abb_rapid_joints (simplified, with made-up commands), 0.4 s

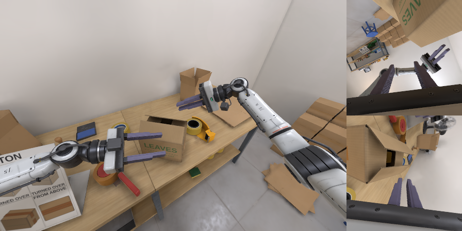R joints 63 18 -40 60 -83 72 -148, 630 4 265, 13 87 -47, 7 46 88, 14. L joints 30 70 -52 126 -42 20 -91, 409 69 251, 34 -92 -18, 92 29 25, 60. Torso joints 369. Base. Camera 155 6 589, 78 5 -63, 7 -100 0
T_ROB_R: MoveAbsJ [62.9,17.8,-40.2,60.0,-82.6,71.8,-148.3], v10, fine, tool0;
T_ROB_R: g_MoveTo 14.4;
T_ROB_L: MoveAbsJ [30.0,70.2,-51.9,126.3,-42.0,19.6,-91.5], v10, fine, tool0;
T_ROB_L: g_MoveTo 59.6;
Set_torso [369.0];
Set_base [0.0,0.0,0.0];

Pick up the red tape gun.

T_ROB_R: MoveAbsJ [62.9,17.8,-40.2,60.1,-82.6,71.8,-148.3], v10, fine, tool0;
T_ROB_L: MoveAbsJ [43.8,74.6,-75.6,132.8,-35.7,0.1,-63.9], v300, fine, tool0;
Set_base [0.1,-0.1,0.0];
